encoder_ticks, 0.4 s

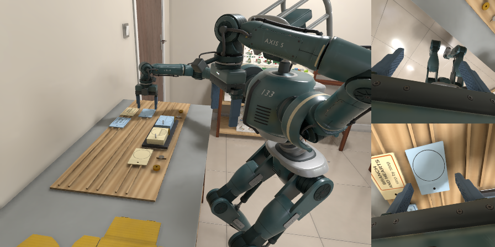R joints 84 70 -77 78 -93 96 -61, 476 -490 62, 1 1 -100, -93 37 0, 84. L joints -26 135 60 104 135 -100 51, 357 215 309, 0 0 -100, 0 -100 0, 110. Torso joints 252. Base. Camera 619 759 560, -25 -87 -43, -96 27 2
3001,2839,1170,2931,989,3140,1355,84,1749,3589,2735,3226,3585,913,2630,110,252,0,0,2048

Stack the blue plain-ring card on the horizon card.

2998,2837,1169,2929,988,3137,1355,84,1749,3589,2736,3226,3585,913,2630,110,252,0,1,2048
